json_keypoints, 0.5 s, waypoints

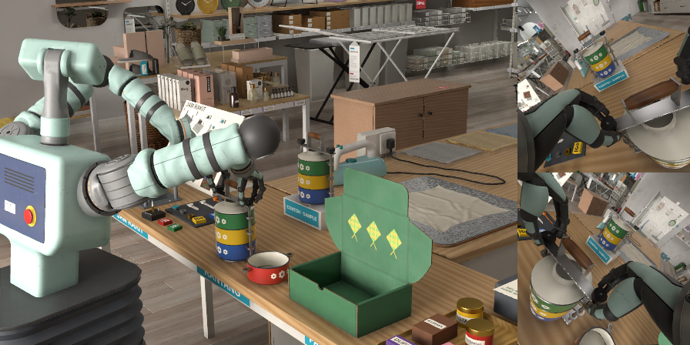R 502 -174 184, -2 19 -98, 100 4 -1, 31, tips 12 17 104, 18 61 105, 3 61 105. L 530 -31 184, 1 -22 -98, -99 -11 2, 31, tips 13 -17 105, 18 -61 105, 3 -61 105. Base. Camera -775 -1476 812, 68 67 -29, 69 -72 -4
{"right": {"points": [504.4, -196.2, 301.5, 476.8, -174.6, 183.9, 528.0, -172.4, 183.5], "thumb": [12.4, 17.2, 104.3], "index": [18.0, 61.4, 105.4], "middle": [3.4, 60.6, 104.9]}, "left": {"points": [528.6, -5.0, 301.6, 504.3, -33.8, 184.9, 555.1, -28.3, 184.1], "thumb": [13.1, -17.5, 104.7], "index": [18.0, -61.2, 105.1], "middle": [3.1, -61.0, 105.0]}, "base": [0.0, 0.0, 0.000]}

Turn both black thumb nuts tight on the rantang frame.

{"right": {"points": [514.7, -196.0, 302.9, 485.4, -183.1, 185.5, 521.0, -165.0, 185.4], "thumb": [12.5, 22.9, 104.3], "index": [18.0, 54.6, 105.4], "middle": [3.4, 56.6, 104.9]}, "left": {"points": [517.7, -11.3, 302.3, 513.7, -43.0, 184.9, 547.2, -22.7, 184.9], "thumb": [12.9, -23.5, 104.6], "index": [17.5, -56.2, 105.1], "middle": [3.1, -56.5, 104.9]}, "base": [0.1, 0.1, 0.000]}
